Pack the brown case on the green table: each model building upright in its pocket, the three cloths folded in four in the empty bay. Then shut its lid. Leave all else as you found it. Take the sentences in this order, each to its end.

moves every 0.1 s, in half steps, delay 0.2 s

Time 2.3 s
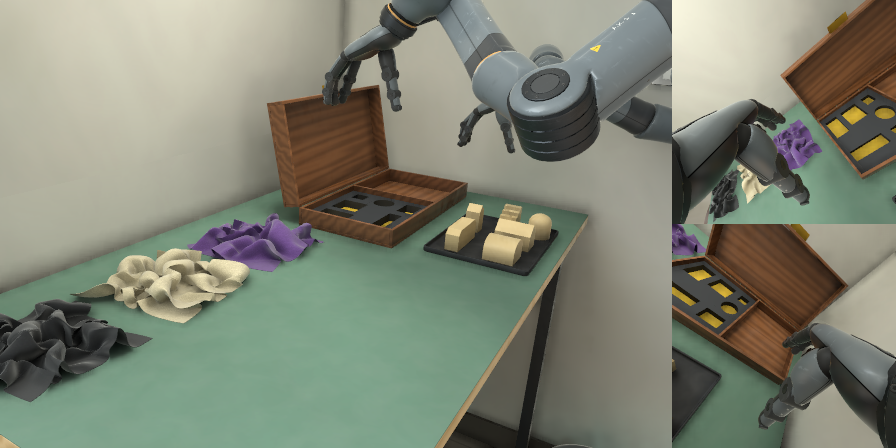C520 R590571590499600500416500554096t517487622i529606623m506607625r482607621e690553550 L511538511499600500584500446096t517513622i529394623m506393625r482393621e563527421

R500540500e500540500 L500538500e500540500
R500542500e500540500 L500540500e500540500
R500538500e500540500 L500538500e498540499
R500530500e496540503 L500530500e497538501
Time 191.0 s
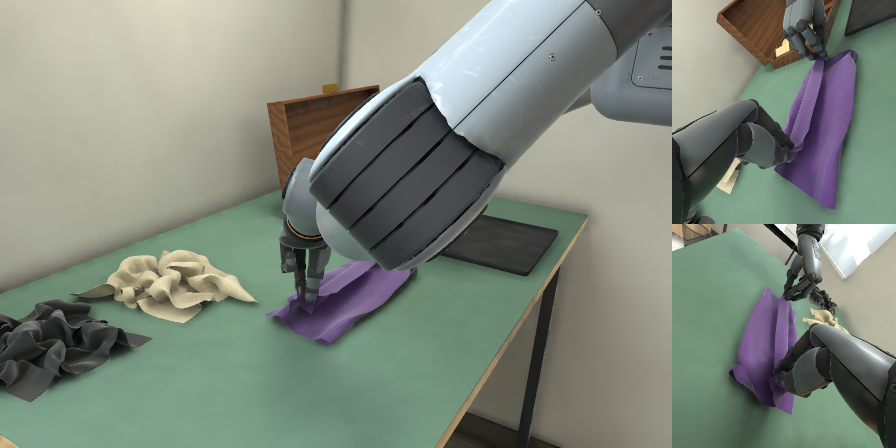C520 R521597492498600498427497432000t516539623i523547624m506548624r486543556e623522519 L490598444498600505523506403000t516462625i524449625m506450626r486457556e508523334

hold
hold
hold
hold
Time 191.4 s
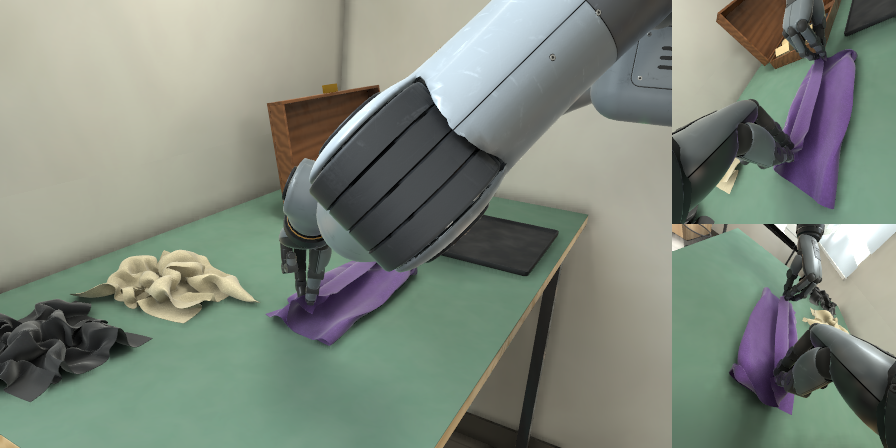C520 R521597492498600498427497432000t516539623i523547624m506548624r486543556e623522519 L490598444498600505523506403000t516462625i524449625m506450626r486457556e508523334

hold
hold
hold
hold
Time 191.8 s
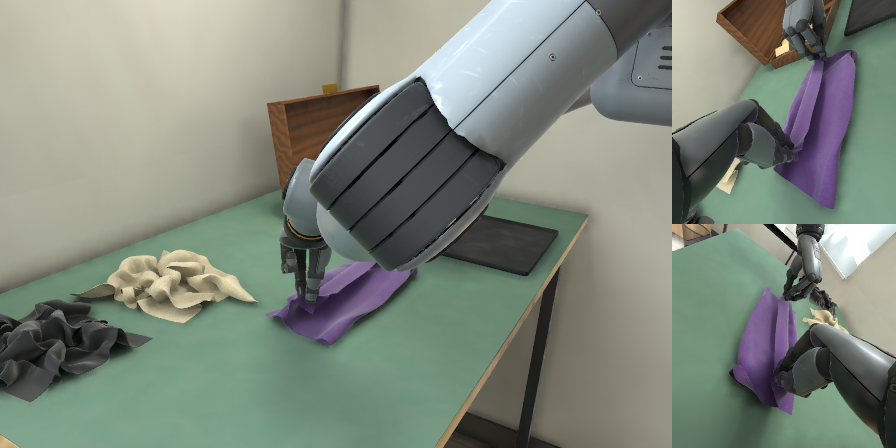C520 R521597492498600498427497432000t516539623i523547624m506548624r486543556e623522519 L490598444498600505523505403000t516462625i524449625m506450626r486457556e508523334

hold
hold
hold
hold
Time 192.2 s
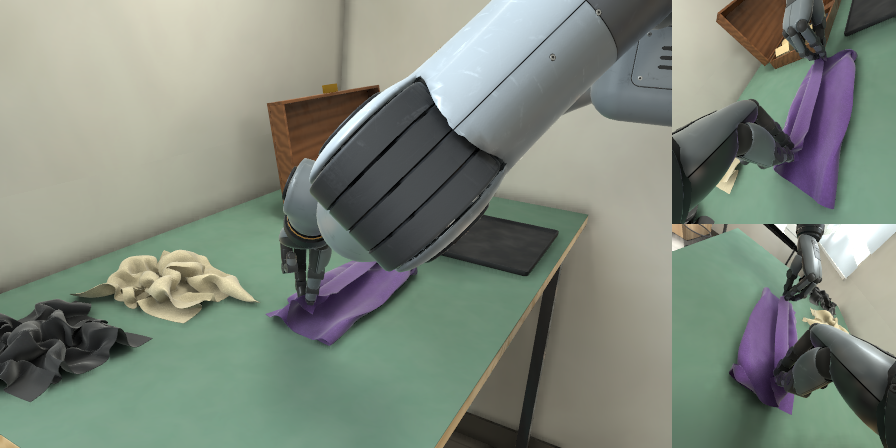C520 R521597492498600498427497432000t516539623i523547624m506548624r486543556e623522519 L490598444498600505523506403000t516462625i524449625m506450626r486457556e508523334

hold
hold
hold
hold
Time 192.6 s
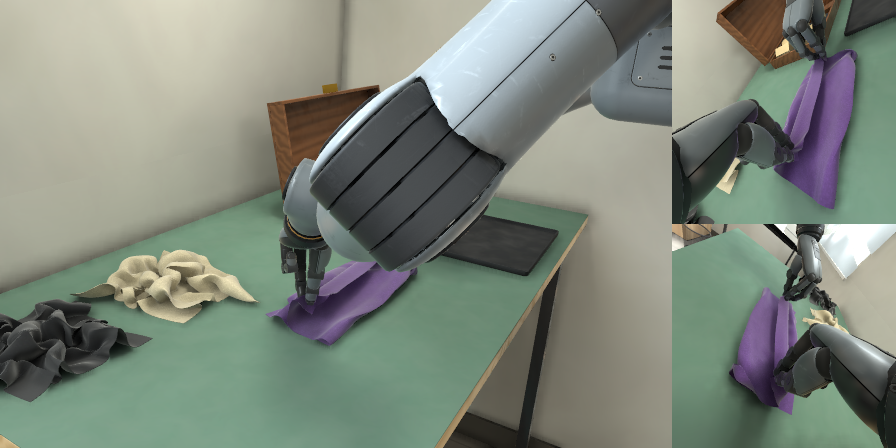C520 R521597492498600498427497432000t516539623i523547624m506548624r486543556e623522519 L490598444498600505523505403000t516462625i524449625m506450626r486457556e508523334

hold
hold
hold
hold
hold
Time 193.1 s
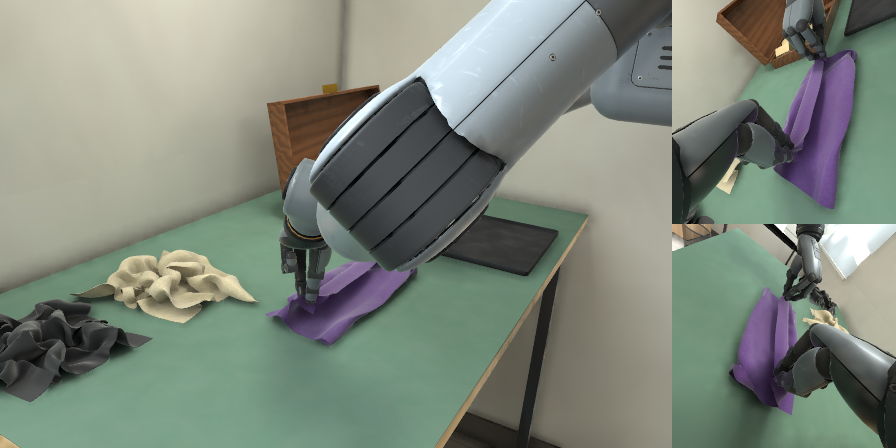C520 R521597492498600498427497432000t516539623i523547624m506548624r486543556e623522519 L490598444498600505523505403000t516462625i524449625m506450626r486457556e508523334

hold
hold
hold
hold
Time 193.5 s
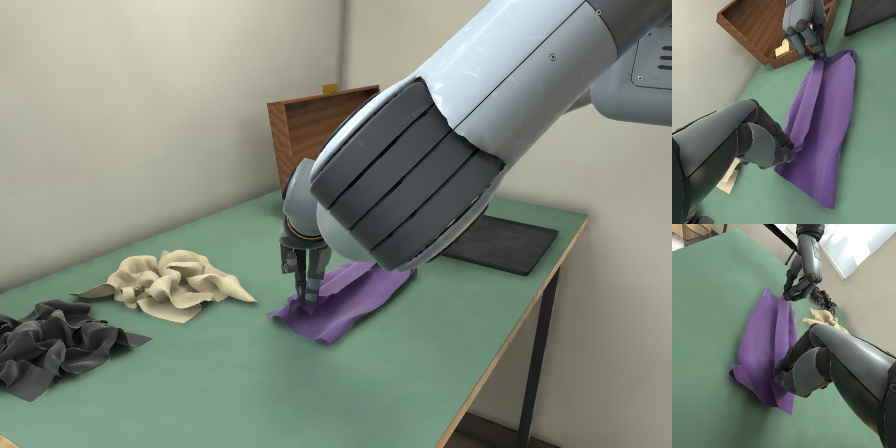C520 R521597492498600498427497432000t516539623i523547624m506548624r486543556e623522519 L490598444498600505523505403000t516462625i524449625m506450626r486457556e508523334

hold
hold
hold
hold
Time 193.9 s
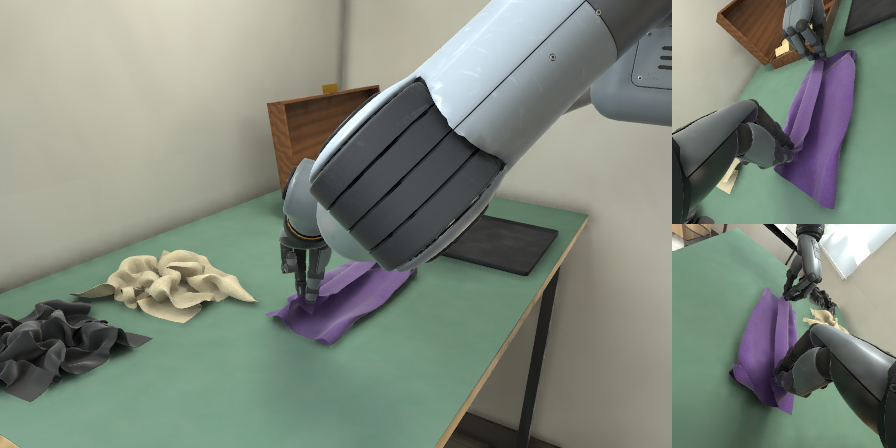C520 R521597492498600498427497432000t516539623i523547624m506548624r486543556e623522519 L490598444498600505523505403000t516462625i524449625m506450626r486457556e508523334

hold
hold
hold
hold
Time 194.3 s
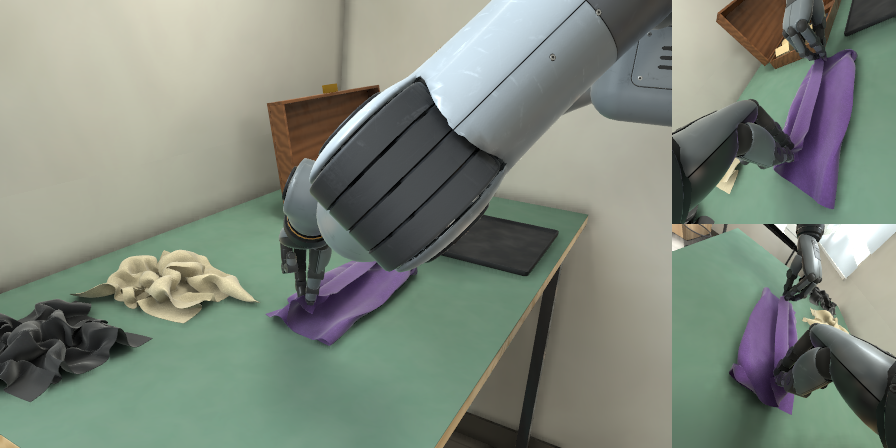C520 R521597492498600498427497432000t516539623i523547624m506548624r486543556e623522519 L490598444498600505523505403000t516462625i524449625m506450626r486457556e508523334

hold
hold
hold
hold
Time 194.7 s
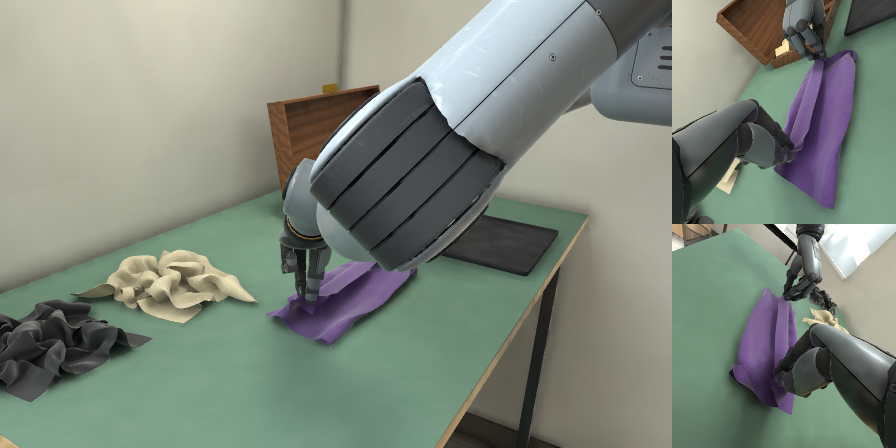C520 R521597492498600498427497432000t516539623i523547624m506548624r486543556e623522519 L490598444498600505523506403000t516462625i524449625m506450626r486457556e508523334

hold
hold
hold
hold
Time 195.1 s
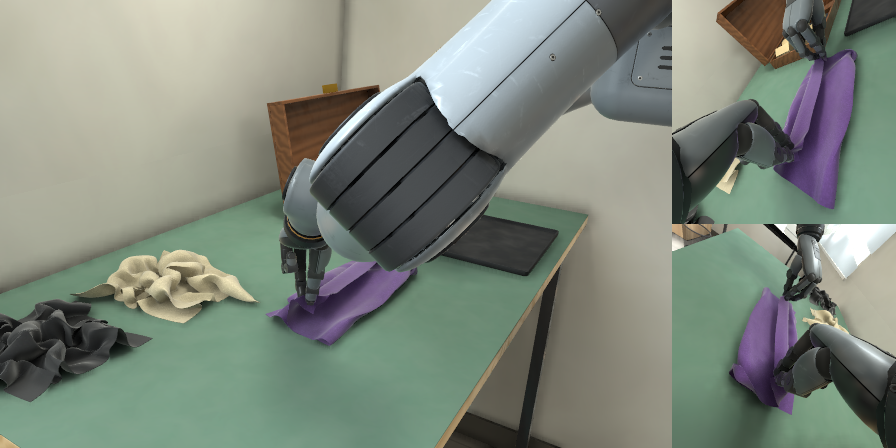C520 R521597492498600498427497432000t516539623i523547624m506548624r486543556e623522519 L490598444498600505523505403000t516462625i524449625m506450626r486457556e508523334

hold
hold
hold
hold
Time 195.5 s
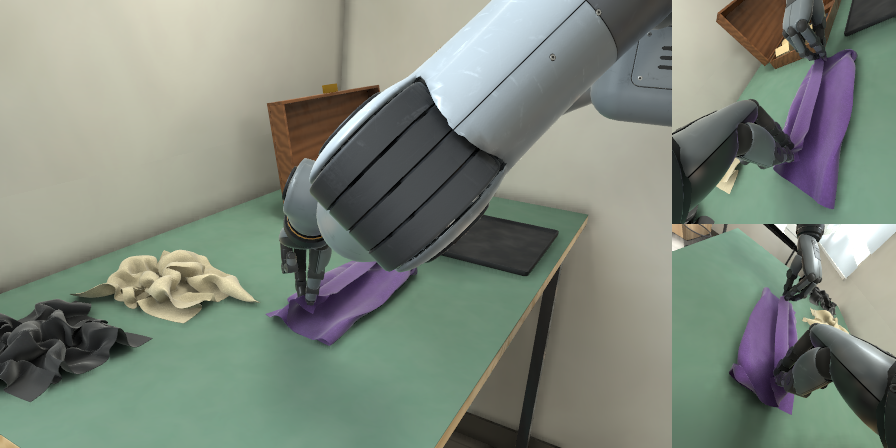C520 R521597492498600498427497432000t516539623i523547624m506548624r486543556e623522519 L490598444498600505523505403000t516462625i524449625m506450626r486457556e508523334

hold
hold
hold
hold
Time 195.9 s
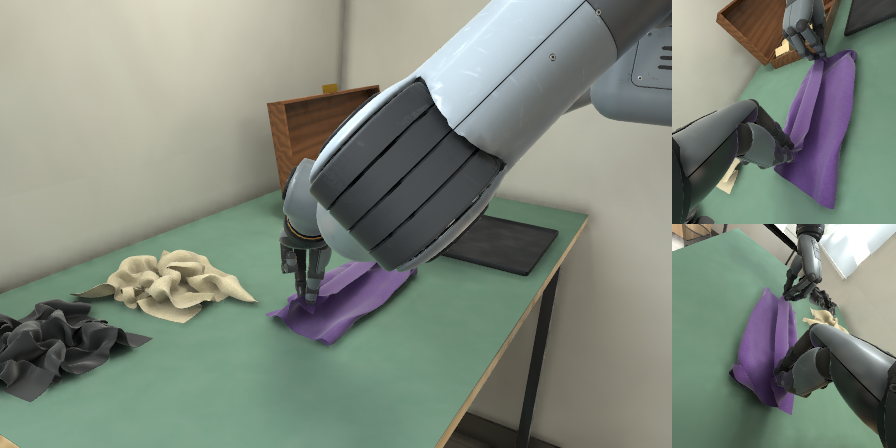C520 R521597492498600498427497432000t516539623i523547624m506548624r486543556e623522519 L490598444498600505523505403000t516462625i524449625m506450626r486457556e508523334

hold
hold
hold
hold
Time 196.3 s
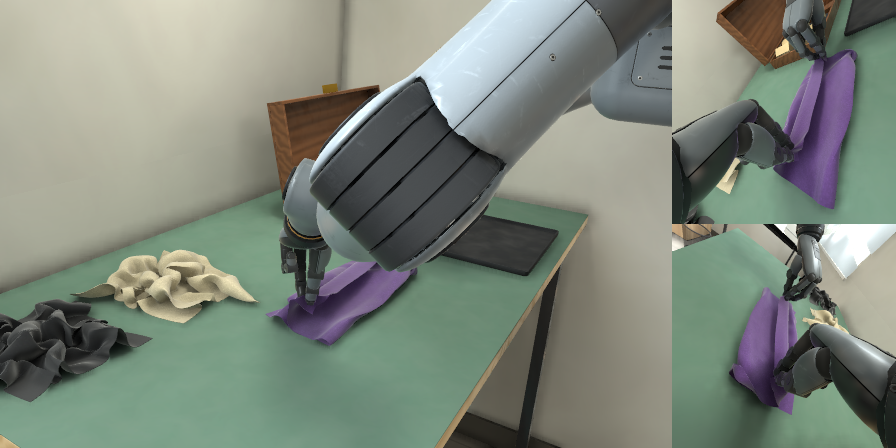C520 R521597492498600498427497432000t516539623i523547624m506548624r486543556e623522519 L490598444498600505523506403000t516462625i524449625m506450626r486457556e508523334

hold
hold
hold
hold
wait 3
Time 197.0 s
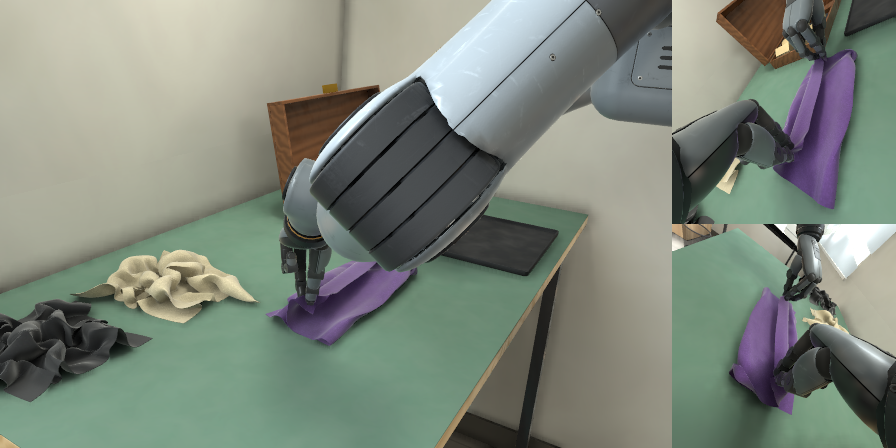C520 R521597492498600498427497432000t516539623i523547624m506548624r486543556e623522519 L490598444498600505523505403000t516462625i524449625m506450626r486457556e508523334

hold
R504494497 L504494497
R510486494 L510488494
R515478492 L516478490
R519472489 L519470489
R522466486 L520466485
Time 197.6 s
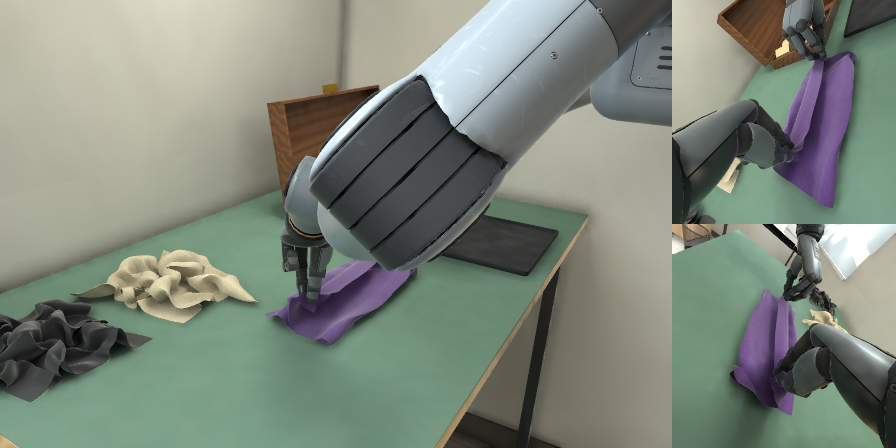C520 R522596491498600498427497432000t516539623i523547624m506548624r486543556e624522519 L490597443498600505523505403000t516462625i524449625m506450626r486457556e508523333

R523464484 L523466484
R524464482 L526464483
R526466483 L527464484
R528470482 L529470481
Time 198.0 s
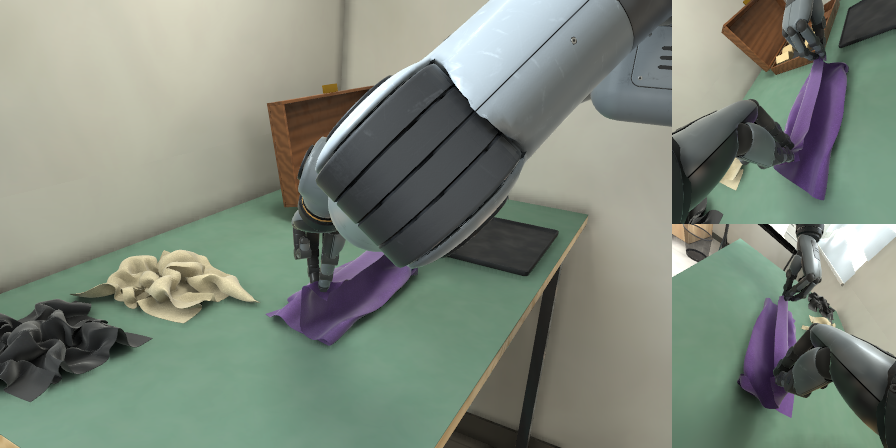C520 R526589489498600498427497432000t516539623i523547624m506548624r486543556e629518520 L495590440498600505523506403000t516462625i524449625m506450626r486457556e509520328

R535478477 L533478478
R536484475 L537482478
R538486476 L538484476
R538486476 L538486476
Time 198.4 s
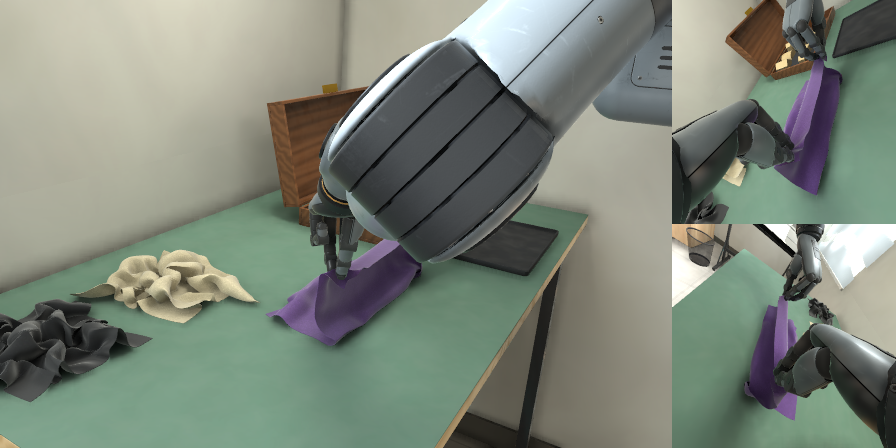C520 R533582484498600498427497432000t516539623i523547624m506548623r486543556e635514521 L502584436498600505522506403000t516462625i524449625m506450626r486457556e511517322

R535488477 L535490477
R528504482 L529504481
R519522489 L519520487
R496526503 L496522503
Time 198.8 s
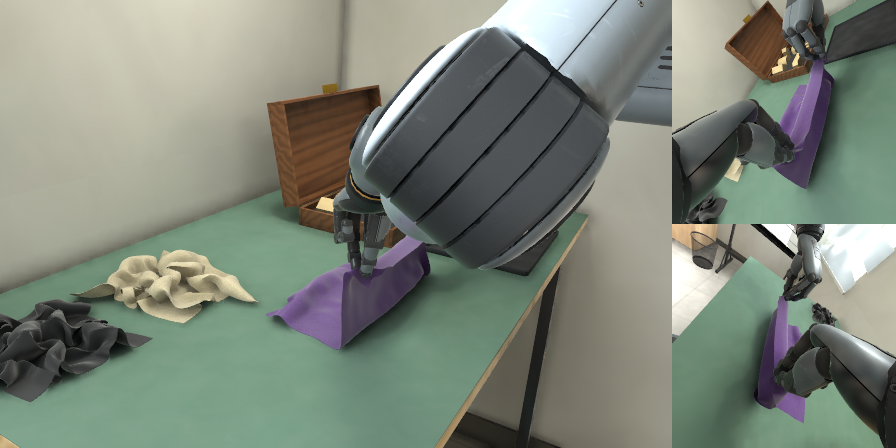C520 R541579479498600498426497432000t516539623i523547624m506548623r486543556e642510521 L510581431498600505522506403000t516462625i524449625m506450626r486457556e516515317

R474520517 L476520518
R462514524 L465516523
R461514526 L460516523
R465516523 L463518522
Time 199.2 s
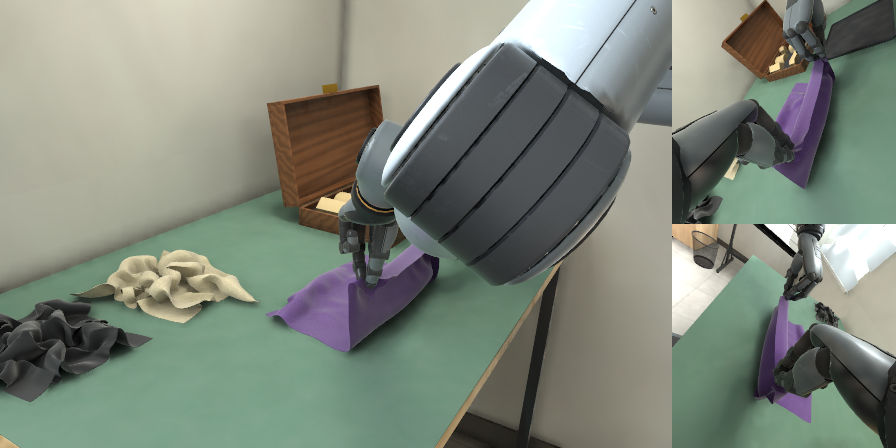C520 R541584479498600498426497432000t516539623i523547624m506548624r486543556e641512520 L510585431498600505522506403000t516462625i524449625m506450626r486457556e517517318

R465520523 L466520521
R465522523 L466522521500500500500
R467526522 L466526521
R470528521 L468530520
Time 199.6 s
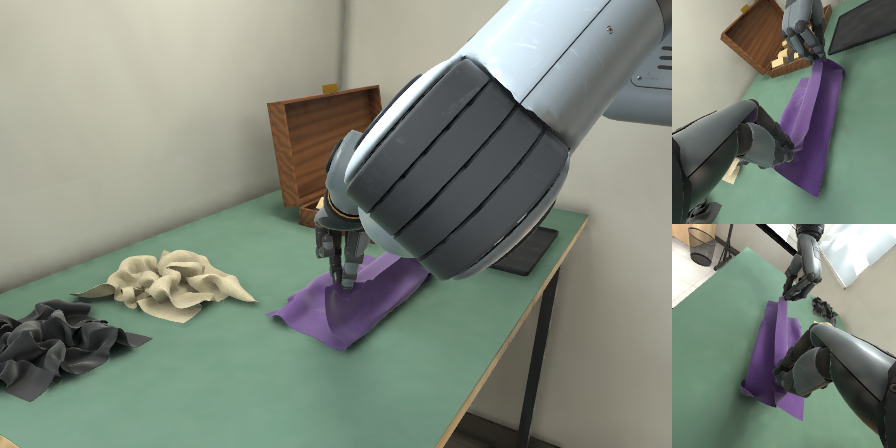C520 R533588485498600498427497432000t516539623i523547624m506548624r486543556e634516520 L502589436499600505522505403000t516462625i524449625m506450626r486457556e513520323

R471530519 L471530519
R474530517 L475530515
R481530513 L481530511
R487522509 L485524508
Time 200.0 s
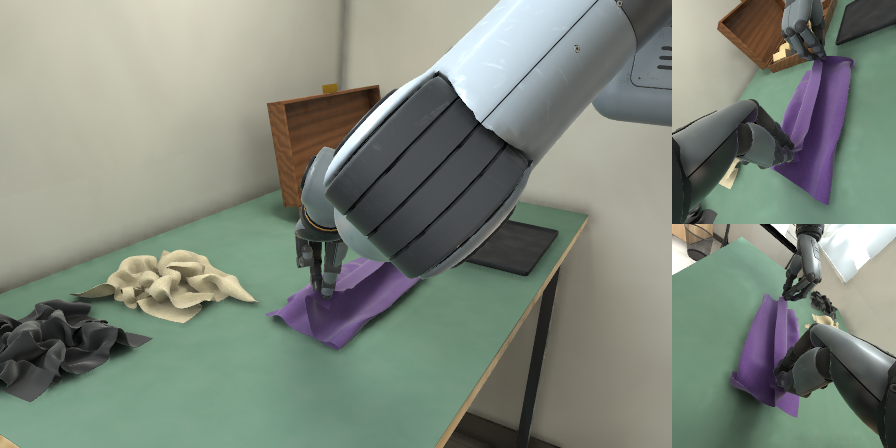C520 R526594489499600498427497432000t516539623i523547624m506548624r486543556e627520520 L495595440499600505522505403000t516462625i524449625m506450626r486457556e510522329

R493516506 L490516506
R496508503
L500502500
hold
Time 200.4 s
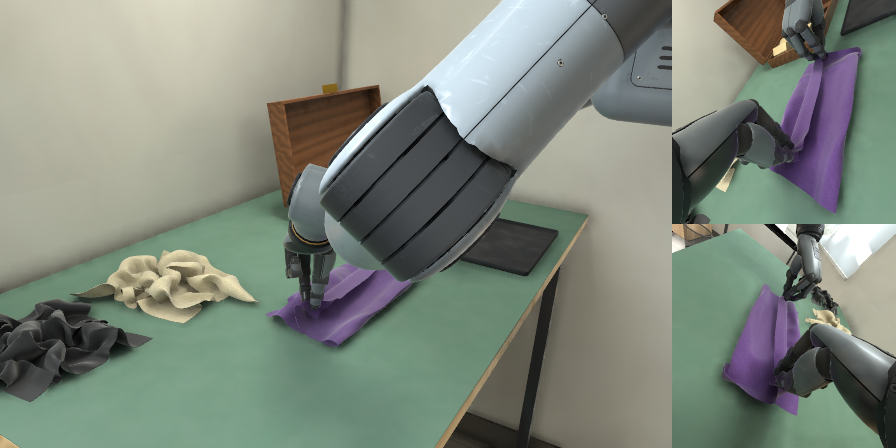C520 R522599491498600498427497432000t516539623i523547624m506548624r486543556e623523518 L491600443499600505522505403000t516462625i524449625m506450626r486457556e510525333

hold
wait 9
Rt504524489i499488494m500489494 Lt505467486i499516493m500515491
Rt503511495i500500499m500501498r500499503 Lt503482493i500504498m500503496r500501503
Rt501490500i502519502m500519501r500500506 Lt501507499i501485501m500484499r500501505
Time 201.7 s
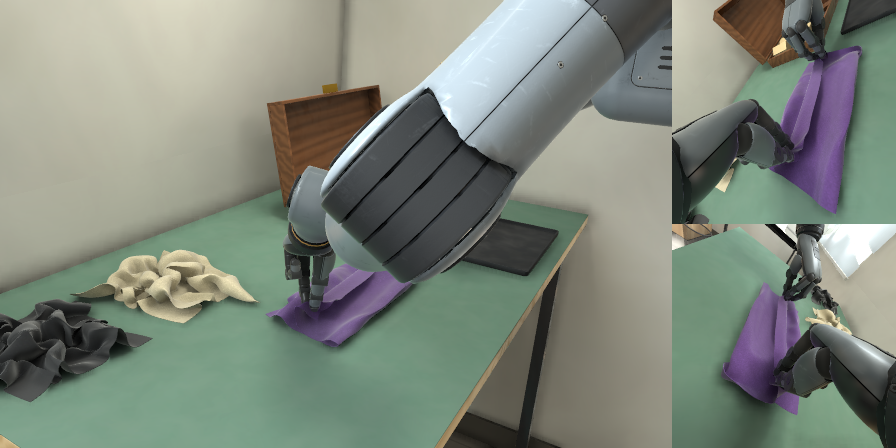C520 R522599491498600498427497432000t516539623i523547624m506548624r486543556e623523518 L491600443499600505522505403000t516462625i524449625m506450626r486457556e510525333

Rt500477501i502527501m500524501r500498509 Lt501521499i502475500m500477500r500504508
Rt500472502i502525500m500521501r500498507 Lt500526499i502476498m500480499r500502507
Rt500483501m500515500 Lt500518500i501485499m500485500r500500506
Rt500495500r500500502 Lt500506499m500493499r500499503
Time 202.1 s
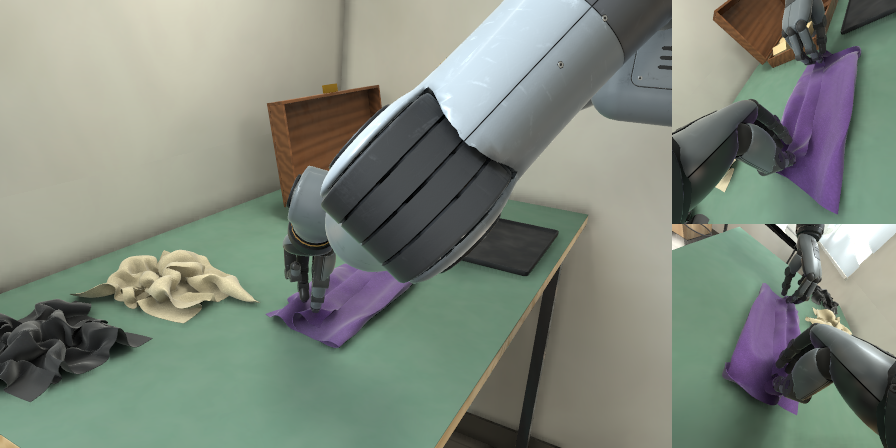C520 R522599491498600498427497432024t517526623i525567625m506567624r487541564e623523518 L491600443499600505522505403024t517473624i525432626m506432625r487460563e510525333

Ri500502500m500504500 Lm500497500
hold
hold
hold
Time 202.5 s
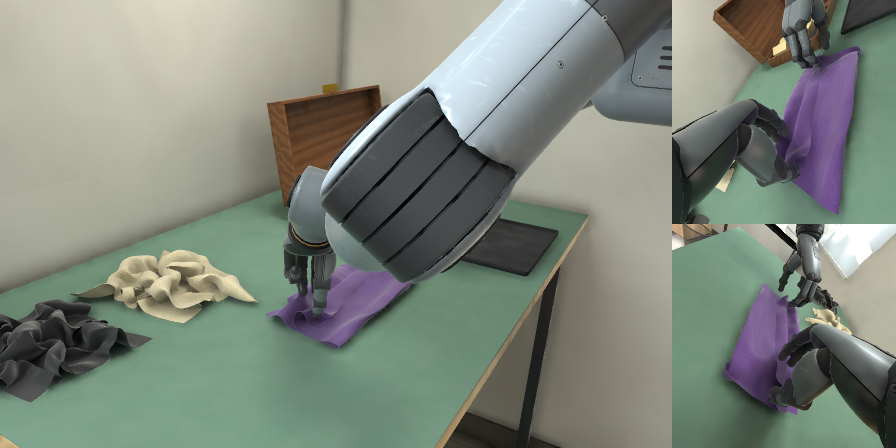C520 R522599491498600498427497432044t517516624i526577624m506577624r487540567e623523518 L491600443499600505522505403044t517484623i526422625m506423625r487460567e510525333

hold
R499490502 L498490499e492490498
R499478502 L498478499e488484497
R497466501 L496468498
R497460501 L496460498
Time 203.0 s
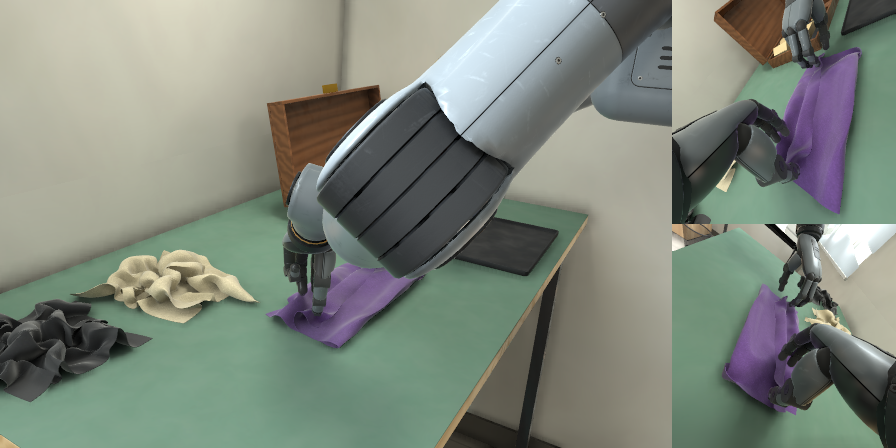C520 R522598491498600498427497432044t517516624i526577625m506577624r487540567e623523518 L491599443498600505522505403044t517484623i526422625m506423625r487460567e509524333

R494458499 L493456497
R490458498 L491458496
R487458499 L489460495
R488460497 L487462494
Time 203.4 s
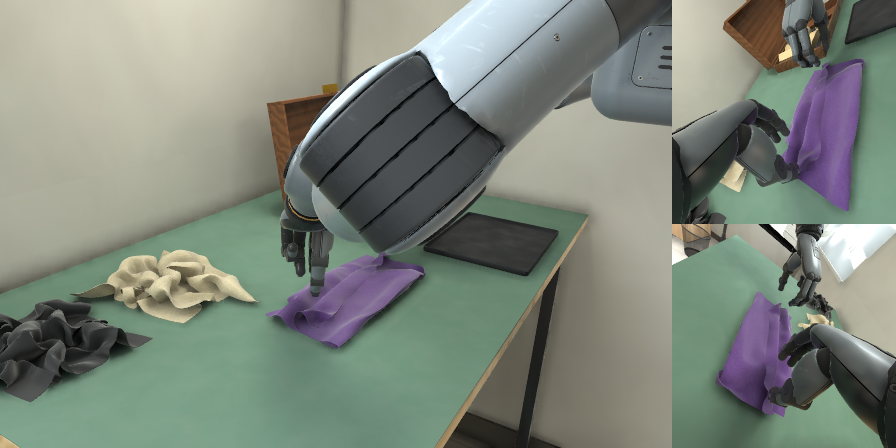C520 R521589491498600498427497432044t517516624i526577625m506577624r487540567e624520520 L490590442498600505523505403044t517484623i526422625m506423625r487460567e507520331

R490466498 L489468495
R492474498 L493476497
R496486500 L496486498
R498496499
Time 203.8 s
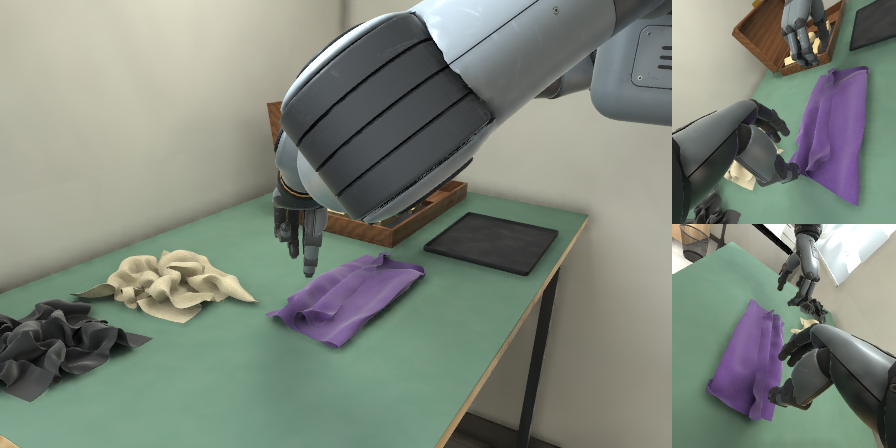C520 R519581491498600498427498432044t517516624i526577625m506577624r487540567e623517522 L488583441498600505522505403044t517484623i526422625m506423625r487460567e504514329

hold
hold
R501502498t500497500i500503500m500502500 L503502499500502500500t500503500i500498500m500497500
R504504497500498500500t500492500i501508500m500508500 L504504500500504500500t500509500i501492500m500492500
R504508497t500488500i501512500m500511500 L506508501500508500500t500512500i501489500m500489500
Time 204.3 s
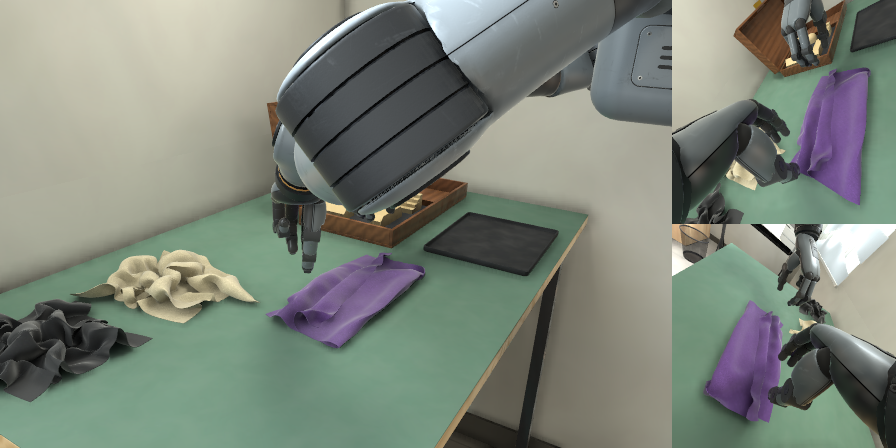C520 R518580491498600498427498432044t517516624i526577625m506577624r487540567e622517522 L487582441499600505522505403044t517484623i526422625m506423625r487460567e504513329

R504510495500498500500i501509500 L508510502498510499500m500491500
R505514494500496500500m500505500 L509512500497512501500
R506516492500496500500 L511514501499516502500
R507516490500496500500 L513518500500518500500
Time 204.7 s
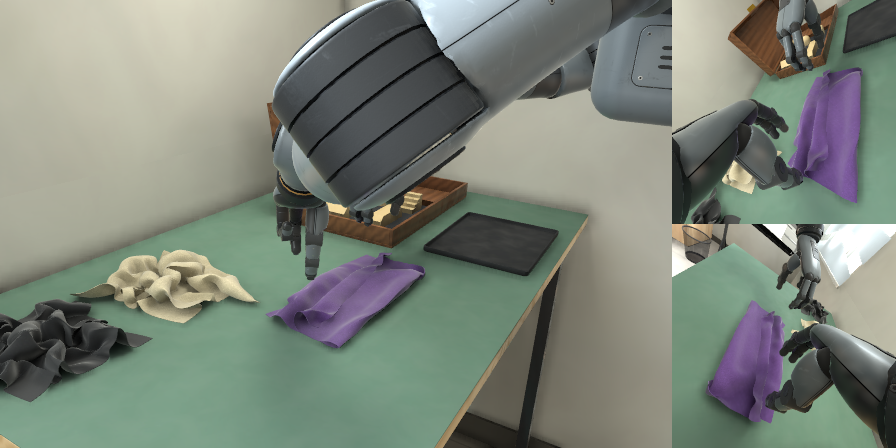C520 R519582490498600498428498431065t517506624i527588625m506587624r487540567e622517522 L488583441499600505517505402065t517494623i527413625m506413625r487460567e503512329

R509516491500496500500 L513516500498516499500
R509516491503496499500 L515516501498516499500
R509516491503496499500 L515518501498518499500
R507516490500496500500 L514516502500518500500
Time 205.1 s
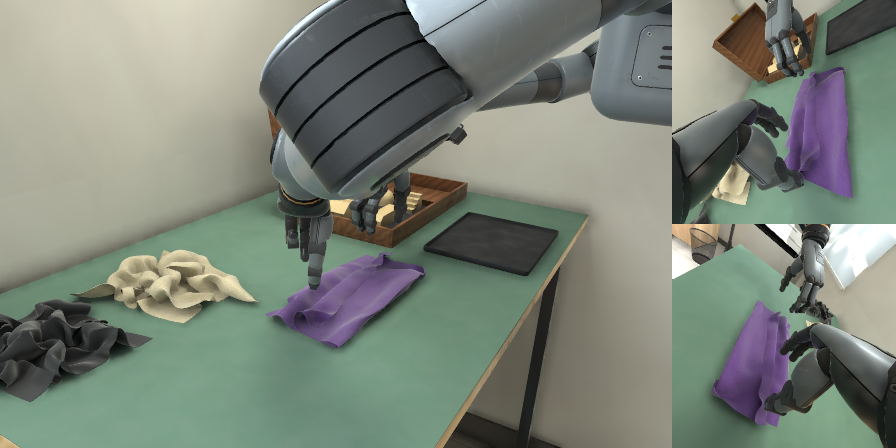C520 R521585488498600498430497429068t516504624i527589625m506589624r487540567e623519521 L491587441499600504505504400068t517496623i527411625m506411625r487460567e501511331

R506518492500496500500 L513516501500516500500
R509518491500496500500 L513518500498516499500
R509516491500496500500 L513516500498518499500
R509516491501496498500 L515516501498518499500
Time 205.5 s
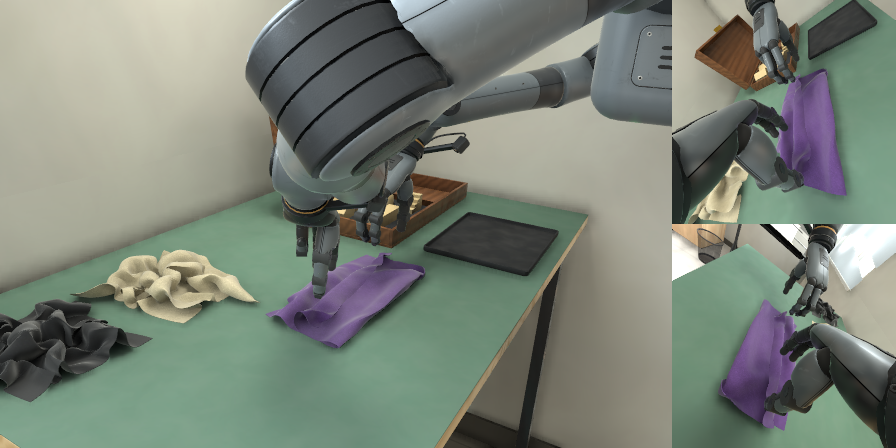C520 R522589486499600499432498427068t516504624i527589625m506589624r487540567e623520520 L494591441499600503492503400068t517496623i527411625m506411625r487460567e499510334

R507518490501494498500 L515516501500518500500
R507518490 L513516500500518500500e486490520
R508516493500496500500 L513516500498516499500e486488520
R508516493500496500500 L513516501497516501500e488492521
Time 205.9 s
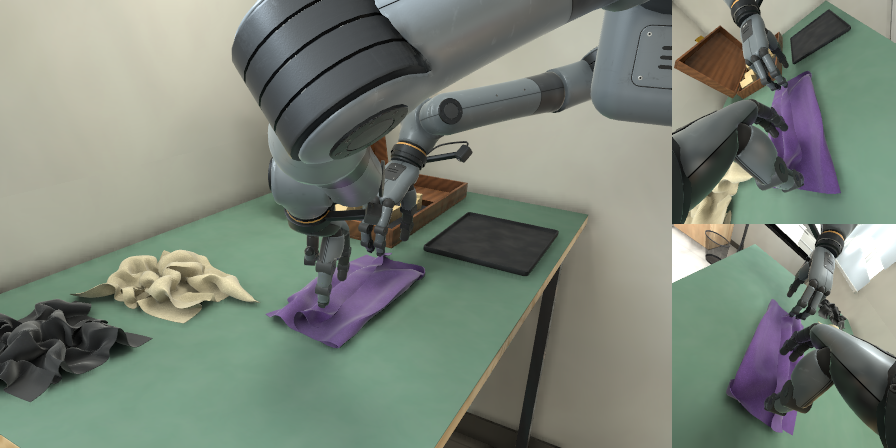C520 R524593484500600499435499424068t516504624i527589625m506589624r487540567e623521520 L497594441500600502479502402068t517496623i527411625m506411625r487460567e496508337

R509516491502496501500 L513516500499516502500
R507516490502496501500 L513516500500516500500
R507514490500496500500 L513516501498516499500
R506514492501496498500 L511514501498514499500
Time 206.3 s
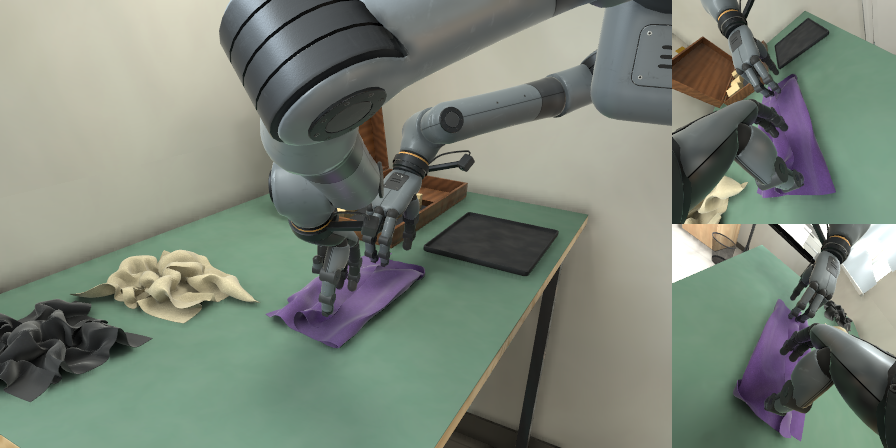C520 R526597482500600500437500422068t516504624i527589625m506589624r487540567e623522519 L500598442499600501467501406068t517496623i527411625m506411625r487460567e494506342

R504512495 L509510500500512500500
R504508497500498500500 L509508500500508500500
R504506497 L506504501498506499500
L502502501
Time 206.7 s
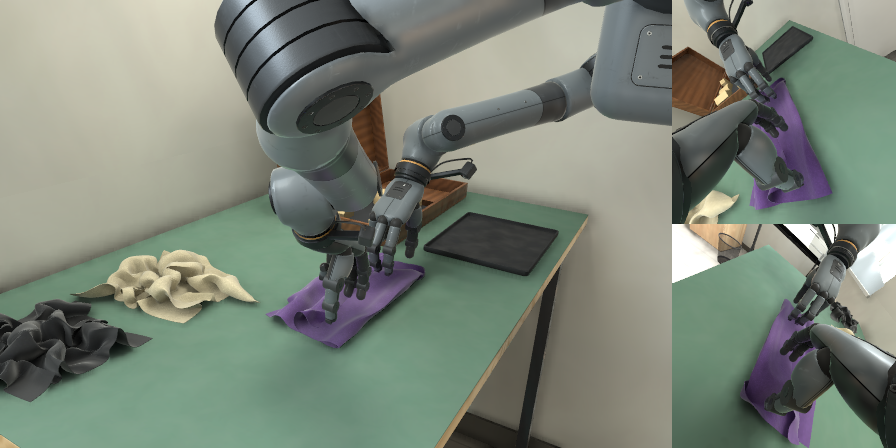C520 R527600481500600500439500421068t516504624i527589625m506589624r487540567e622523518 L502601442500600501457501410068t517496623i527411625m506411625r487460567e492506345

hold
hold
hold
R497502501 L500504500
